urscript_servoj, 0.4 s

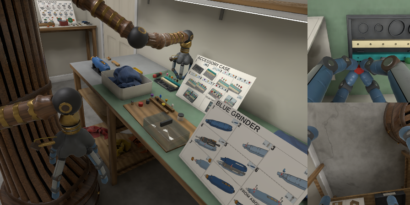R joints 86 37 -104 118 37 -104 -58, 503 -302 57, 0 0 -100, 0 100 0, 195, tips 0 -110 179, 109 0 179, 0 109 179, -109 0 179. L joints 1 58 79 70 -57 -89 -60, 651 657 85, -1 0 -100, -99 -15 1, 13, tips 0 17 178, 16 1 178, 0 -15 178, -17 0 178. Torso joints 456. Base. Camera 903 -734 663, -26 83 -50, 94 34 7
servoj([1.4970, 0.6428, -1.8093, 2.0613, 0.6460, -1.8232, -1.0145]) # right
rq_move(0) # right
set_thumb([0.000, -0.110, 0.179]) # right
set_index([0.109, 0.000, 0.179]) # right
set_middle([0.000, 0.109, 0.179]) # right
set_ring([-0.109, 0.000, 0.179]) # right
servoj([0.0151, 1.0189, 1.3828, 1.2214, -0.9931, -1.5453, -1.0426]) # left
rq_move(238) # left
set_thumb([0.000, 0.017, 0.178]) # left
set_index([0.016, 0.001, 0.178]) # left
set_middle([0.000, -0.015, 0.178]) # left
set_ring([-0.017, 0.000, 0.178]) # left
set_torso([0.456])
set_base([0.000, 0.000, 0.0000])

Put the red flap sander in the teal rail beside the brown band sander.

servoj([1.4962, 0.6428, -1.8088, 2.0608, 0.6460, -1.8236, -1.0143]) # right
servoj([0.0113, 1.0141, 1.3855, 1.2237, -0.9851, -1.5363, -1.0421]) # left
rq_move(255) # left
set_thumb([0.000, 0.011, 0.175]) # left
set_index([0.006, 0.000, 0.172]) # left
set_middle([0.000, -0.006, 0.173]) # left
set_ring([-0.007, 0.001, 0.173]) # left
set_base([0.000, 0.000, -0.0004])
